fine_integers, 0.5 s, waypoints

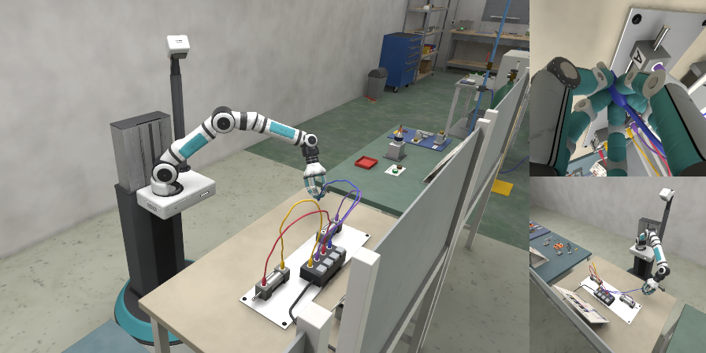R 639 411 122, 49 -26 -83, 63 -56 54, 17, tips 0 -20 145, 11 -4 146, 10 10 145, -10 12 145, -12 -5 147. Base. Camera 1399 -951 1009, -55 69 -46, 77 64 3
63920,41063,12154,23847,11200,4775,1735,0,-2007,14540,1059,-430,14569,1035,1009,14543,-1020,1166,14522,-1223,-477,14659,0,0,0

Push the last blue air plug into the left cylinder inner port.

72485,30567,12019,19684,11039,6337,321,0,-414,13628,-1339,467,12770,-672,-871,12926,565,-724,12915,1465,509,12744,8,-9,1
